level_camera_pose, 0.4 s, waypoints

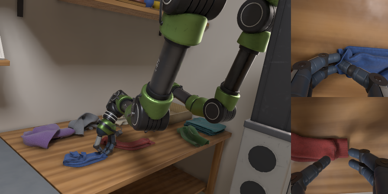R 81 458 1240, 0 100 0, 67 0 74, 32, tips 0 -25 145, 12 24 147, -12 24 147. L -112 517 1037, 0 100 0, -67 0 -74, 0, tips 0 5 139, 12 -7 142, -12 -8 143. Base. Camera 533, 3 23 97, 99 -13 0
R520615560500600500567500574032t500500500i500500500m500500500 L472629509500600500433500426000t500500500i500500500m500500500 B500500500

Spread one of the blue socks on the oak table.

Rm500501500 L471630508500600500432500427000t500489495i500511497m500513496 B501500500
